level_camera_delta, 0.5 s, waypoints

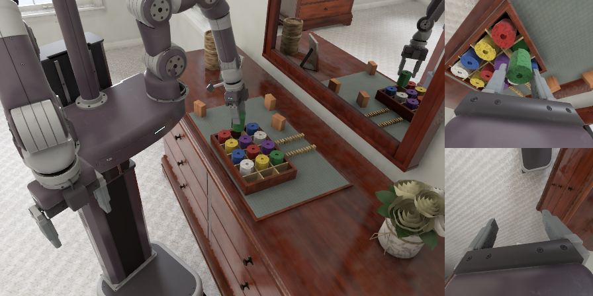R -257 516 381, 0 100 0, 65 0 76, 94. L 78 735 1035, 19 98 -7, 35 0 94, 52. Base. Camera 877, 1 65 76, 100 -2 0

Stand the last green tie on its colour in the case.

R500500500 L501552500499500500490 B500500500
